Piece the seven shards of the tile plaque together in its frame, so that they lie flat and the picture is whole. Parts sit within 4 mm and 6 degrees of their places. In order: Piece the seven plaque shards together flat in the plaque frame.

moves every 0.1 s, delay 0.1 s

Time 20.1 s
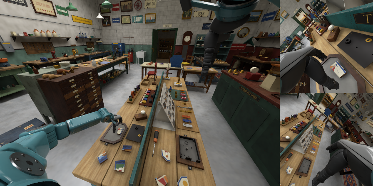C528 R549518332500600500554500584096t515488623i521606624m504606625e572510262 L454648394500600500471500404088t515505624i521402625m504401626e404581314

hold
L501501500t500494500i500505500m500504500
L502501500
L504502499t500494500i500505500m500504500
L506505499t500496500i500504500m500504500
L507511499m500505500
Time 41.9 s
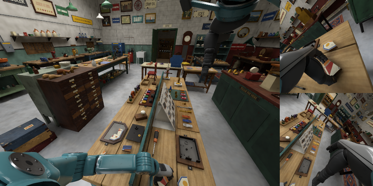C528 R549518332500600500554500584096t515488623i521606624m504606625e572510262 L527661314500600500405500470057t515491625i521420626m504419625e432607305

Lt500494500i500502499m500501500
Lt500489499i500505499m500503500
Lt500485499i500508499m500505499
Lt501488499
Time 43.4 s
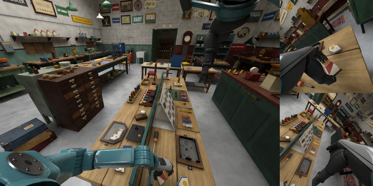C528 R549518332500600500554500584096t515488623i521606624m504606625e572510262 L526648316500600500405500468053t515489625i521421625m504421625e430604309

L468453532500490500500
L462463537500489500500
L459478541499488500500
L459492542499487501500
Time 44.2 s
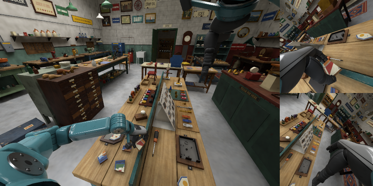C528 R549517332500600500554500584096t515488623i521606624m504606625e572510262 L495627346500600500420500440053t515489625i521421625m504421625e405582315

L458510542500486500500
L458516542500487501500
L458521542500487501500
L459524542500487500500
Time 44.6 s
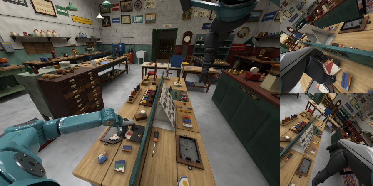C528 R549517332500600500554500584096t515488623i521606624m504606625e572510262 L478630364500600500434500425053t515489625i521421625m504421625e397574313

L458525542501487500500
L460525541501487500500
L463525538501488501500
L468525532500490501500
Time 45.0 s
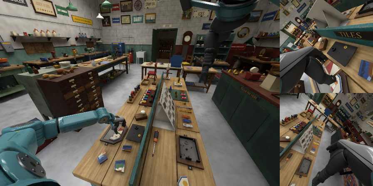C528 R549517332500600500554500584096t515488623i521606624m504606625e572510262 L458642384500600500451500413053t515489625i521421625m504421625e398576312

L475524525500492500500
L483522517501494500500t502486498i499509499
L491516509
L496510504
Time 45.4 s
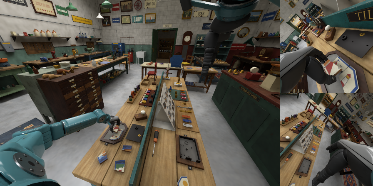C528 R549517332500600500554500584096t515488623i521606624m504606625e572510262 L449651393500600500460500408053t515489625i521421625m504421625e401580313

hold
hold
hold
hold
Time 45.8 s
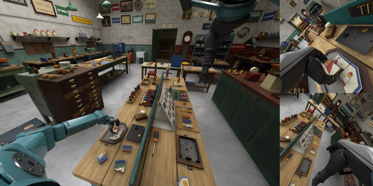C528 R549517332500600500554500584096t515488623i521606624m504606625e572510262 L448653394500600501460500408053t516489624i521421625m504421625e402581313

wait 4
L500501501
L499502502499501500500
L500504502
L500504501t500486499
L500505500
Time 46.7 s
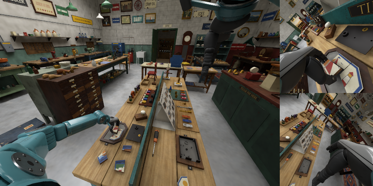C528 R549517332500600500554500584096t515488623i521606624m504606625e572510262 L448654394500600500460500408053t516489624i521421625m504421625e403582314

L500505500
L500506499
L500506499
L501506499
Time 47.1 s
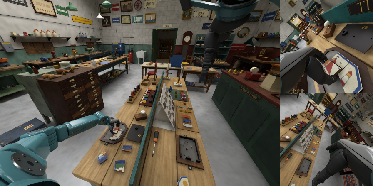C528 R549517332500600500554500584096t515488623i521606624m504606625e572510262 L448656394500600500460500409053t516489624i521421625m504421625e404583314

L501505498
L501503499
hold
hold
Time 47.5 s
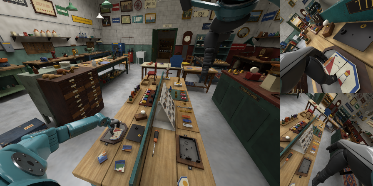C528 R549517332500600500554500584096t515488623i521606624m504606625e572510262 L448659394500600500460500409053t516489624i521421625m504421625e405584313

hold
Lt500492500i500505500m500503500
Lt500499500i500501500m500501500
Lt500501500i500499500m500499500
L500498499t500501500i500498500m500498500
L500490499500501500500t500502500i500498500m500497500
L501481496500503500500t500502500i500497500m500497500
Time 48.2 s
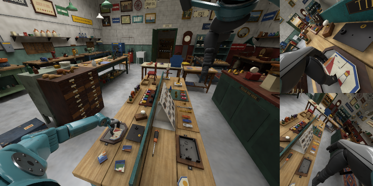C528 R549517332500600500554500584096t515488623i521606624m504606625e572510262 L448657394500600500459500409058t516491624i521419626m504419625e404583313

L506477483500509500500t500507500i500492500m500492500e481477498
L511478467500516500500t500511500i500487500m500487500
L516486452500524500500t499514500i500486500m500484500
L520495443500529499500t499509500i500489500
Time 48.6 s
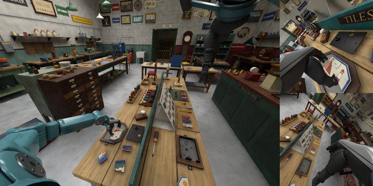C528 R549518332500600500554500584096t515488623i521606624m504606625e572510262 L451649384499600500445500417076t516500625i521409626m504409625e398576312

L521500438499532499500
L521501437499532500500
L521501437499532500500
L521502439499531500500
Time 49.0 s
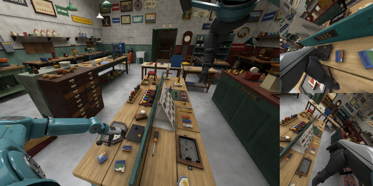C528 R549518332500600500554500584096t515488623i521606624m504606625e572510262 L460649359499600501414500449091t515506624i521400626m504400625e390565310

L519502447499528499500
L515503457499522499500
L509502474500513500500
L504502489500506500500
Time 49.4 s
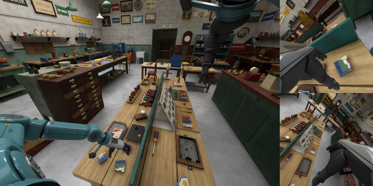C528 R549518332500600500554500584096t515488623i521606624m504606625e572510262 L467650339500600500402500482091t515506624i521400626m504400625e389563309

hold
hold
hold
hold
hold
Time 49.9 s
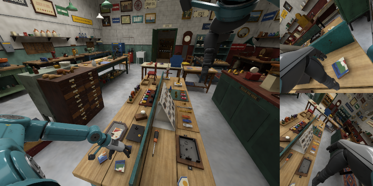C528 R549518332500600500554500584096t515488623i521606624m504606625e572510262 L467650338500600500401500485091t515506624i521400626m504400625e389563309

L501502498t500495500i500504500m500505500
L501505496
L502511493m500505500
L502517492t500496500i500503500m500505500
L502519493t500496500i500503500m500505500
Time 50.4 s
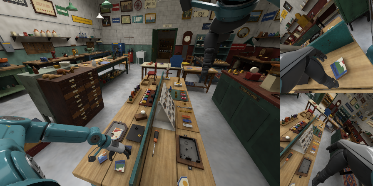C528 R549518332500600500554500584096t515488623i521606624m504606625e572510262 L468653336500600500401500485081t515501625i521404626m504405625e390567308

L502518494t500496500i500503500m500505500
L501514497t500496500i500503500m500505500
L500509499t500496500i500503500m500505500
Lt500496500i500503500m500505500
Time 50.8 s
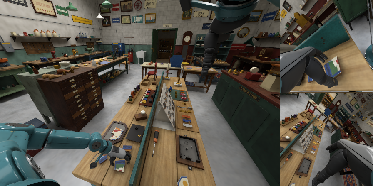C528 R549518332500600500554500584096t515488623i521606624m504606625e572510262 L469660334500600500401500485072t515497625i521408626m504412625e391572307

Lt500496500i500503500m500505500
Lt500496500i500503500m500505500
Lt500496500i500503500m500505500
Lt500496500i500503500m500505500
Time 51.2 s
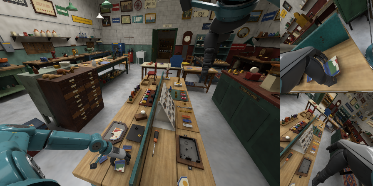C528 R549518332500600500554500584096t515488623i521606624m504606625e572510262 L469660334500600500401500485064t515493625i521411626m504417625e391572307

Lt500496500i500503500m500505500
Lt500501500i500503500m500499500
Li500504500m500499500
Li501504500
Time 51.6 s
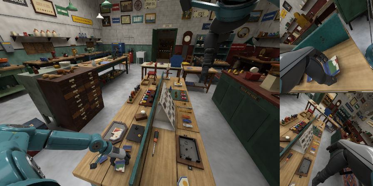C528 R549518332500600500554500584096t515488623i521606624m504606625e572510262 L469660334500600500401500485059t515492625i521415626m504419626e391572307

Li501504500
Li500504500
Li500505500
Li500505500
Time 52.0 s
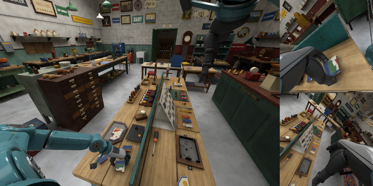C528 R549518332500600500554500584096t515488623i521606624m504606625e572510262 L469660334500600500401500485058t515492625i521420626m504419626e391572307

Li500505500
Lt500496500i500502500m500502500
Lt500490500i500504499m500503499
Lt501485499i500507498m500505499
Li499508498
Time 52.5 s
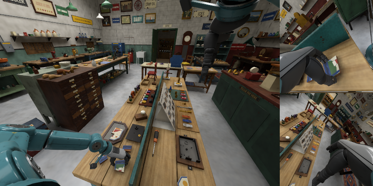C528 R549518332500600500554500584096t515488623i521606624m504606625e572510262 L469660334500600500401500485054t515491625i521423625m504420625e391572307

Lt501486499i499510499m500505500
Lm500506499
L500498500
L499495501
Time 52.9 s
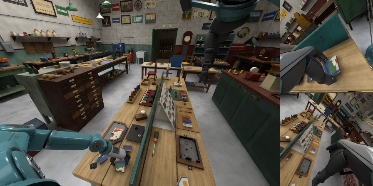C528 R549518332500600500554500584096t515488623i521606624m504606625e572510262 L469660334500600500401500485053t515490625i521423626m504421625e391571307

L495488507500495500500
L488478518500487500500
L480472529500479500500
L473473540500472500500
